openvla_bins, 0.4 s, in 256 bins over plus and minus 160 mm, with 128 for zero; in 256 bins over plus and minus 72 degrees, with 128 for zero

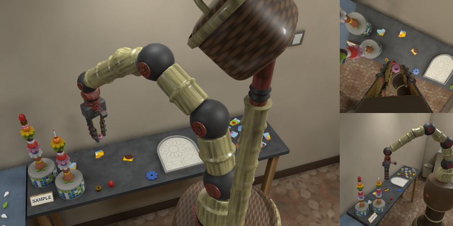R -308 92 1485, 2 76 65, 73 -45 51, 29. Base. Camera 2047, -1 -77 -64

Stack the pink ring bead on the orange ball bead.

86 97 78 128 128 128 37 128 128 128
